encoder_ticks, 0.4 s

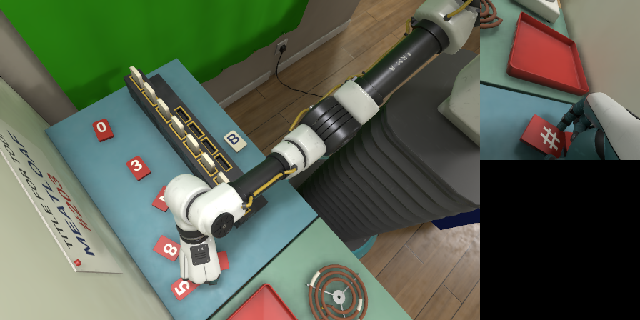R joints 49 1 53 35 -82 -63, 630 -146 39, 1 1 -100, 46 89 2, 21, tips 15 22 124, 15 72 125, 7 44 68, -10 41 61, -21 40 55. Torso joints 354. Base. Camera 651 -127 738, -32 -22 -92, -76 64 11
2607,2065,2653,2442,1111,1333,21,15,22,124,15,72,125,7,44,68,-10,41,61,-21,40,55,354,0,0,2048

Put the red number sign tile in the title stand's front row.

2444,2102,2933,2410,1292,1440,6,16,33,122,16,60,123,7,44,64,-9,41,57,-21,41,52,354,0,0,2048
